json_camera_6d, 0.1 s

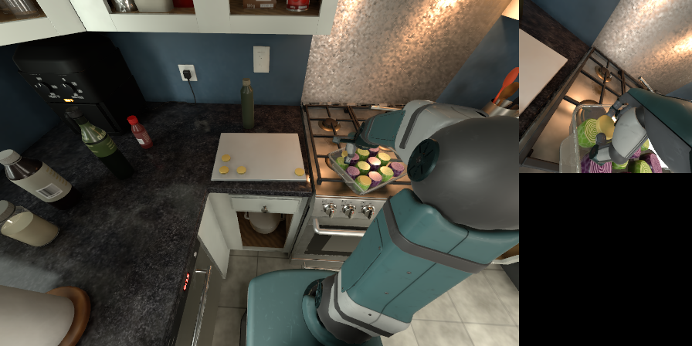R 327 -63 725, 0 64 77, 34 -72 60, 21, tips 17 22 106, 17 71 108, 6 45 64. Base. Head 0 50. Camera 1539, 0 -64 -77
{"arm": {"position": [0.327, -0.063, 0.725], "rotation": [-0.940, -0.261, 0.219, 0.341, -0.720, 0.605], "gripper": 0.021, "thumb": [0.017, 0.022, 0.106], "index": [0.017, 0.071, 0.108], "middle": [0.006, 0.045, 0.064]}, "base": [0.000, 0.000, 0.000], "head": [0.002, 0.873]}

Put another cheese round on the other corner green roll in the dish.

{"arm": {"position": [0.327, -0.051, 0.738], "rotation": [-0.939, -0.261, 0.223, 0.343, -0.719, 0.604], "gripper": 0.016, "thumb": [0.016, 0.024, 0.105], "index": [0.017, 0.068, 0.106], "middle": [0.006, 0.045, 0.064]}, "base": [0.000, 0.000, 0.000], "head": [0.002, 0.873]}
